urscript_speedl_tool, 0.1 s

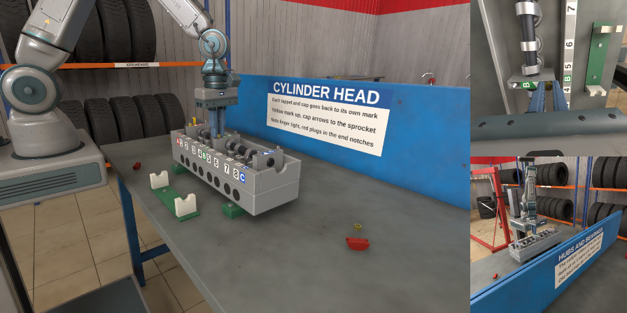R -50 189 721, 0 100 0, -78 0 -62, 12. Base. Camera 1156, 0 34 94, 100 1 0

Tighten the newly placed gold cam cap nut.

speedl(in_tool([-0.002, -0.003, 0.001, 0.02, -0.09, 2.11]), a=5)
rq_move(255)
set_base([0.000, 0.000, 0.00])
